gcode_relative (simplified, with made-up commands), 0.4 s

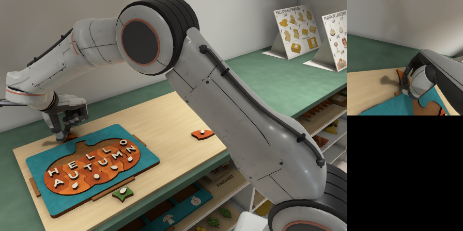R 793 -120 823, 4 -8 -100, 44 -89 9, 0, tips 25 51 154, 26 79 156, 9 62 102, -14 57 90, -30 56 82. Base. Camera 110 336 1313, 43 -75 -50, -87 -49 -3

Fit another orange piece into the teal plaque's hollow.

G91 G1 X-4.0 Y4.5 Z34.6 A0.0 B0.0 C3.5 S0.0
M100 (thumb) -0.9 -1.1 0.6
M100 (index) -1.1 0.9 0.8
M100 (middle) 0.2 2.0 -4.6
M100 (ring) 0.1 1.1 -4.2
M100 (little) -0.1 1.1 -2.7
